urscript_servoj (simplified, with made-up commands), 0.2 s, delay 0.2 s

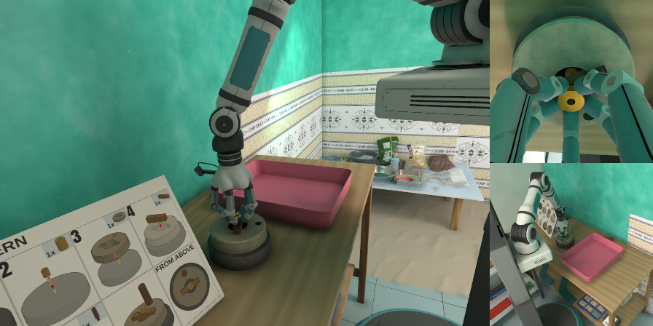R joints -46 56 96 2 27 169, 431 395 108, 0 1 -100, -56 -83 -1, 23, tips 0 -19 146, 18 -6 145, 11 16 145, -13 16 146, -18 -6 146. Torso joints 848. Base. Camera -72 804 489, 69 -63 -34, -70 -71 -10
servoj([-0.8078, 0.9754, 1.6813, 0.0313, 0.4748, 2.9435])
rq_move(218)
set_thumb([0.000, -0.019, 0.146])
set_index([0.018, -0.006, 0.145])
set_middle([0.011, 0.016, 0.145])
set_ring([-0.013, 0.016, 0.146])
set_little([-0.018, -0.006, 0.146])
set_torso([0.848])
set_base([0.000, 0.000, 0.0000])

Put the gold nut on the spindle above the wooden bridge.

servoj([-0.8075, 0.9767, 1.6774, 0.0331, 0.4828, 2.7579])
rq_move(213)
set_thumb([0.000, -0.021, 0.145])
set_index([0.019, -0.006, 0.145])
set_middle([0.012, 0.016, 0.145])
set_ring([-0.014, 0.018, 0.145])
set_little([-0.020, -0.007, 0.145])
set_base([0.000, 0.000, 0.0002])
